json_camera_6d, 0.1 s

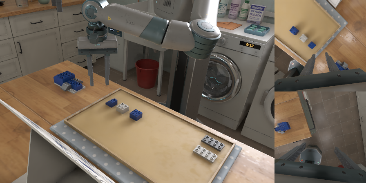R -398 -422 1157, -4 85 53, -45 -49 75, 128. L -140 -36 865, -4 85 53, -98 7 -18, 44. Base. Camera 1390, 4 -85 -53
{"right": {"position": [-0.398, -0.422, 1.157], "rotation": [-0.894, 0.203, -0.400, -0.446, -0.491, 0.748], "gripper": 0.128}, "left": {"position": [-0.140, -0.036, 0.865], "rotation": [0.190, 0.528, -0.828, -0.981, 0.066, -0.183], "gripper": 0.044}, "base": [0.000, 0.000, 0.000]}

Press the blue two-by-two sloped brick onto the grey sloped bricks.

{"right": {"position": [-0.398, -0.422, 1.157], "rotation": [-0.894, 0.203, -0.400, -0.446, -0.491, 0.748], "gripper": 0.128}, "left": {"position": [-0.110, -0.019, 0.848], "rotation": [0.551, 0.464, -0.694, -0.834, 0.264, -0.485], "gripper": 0.044}, "base": [0.000, 0.000, 0.000]}
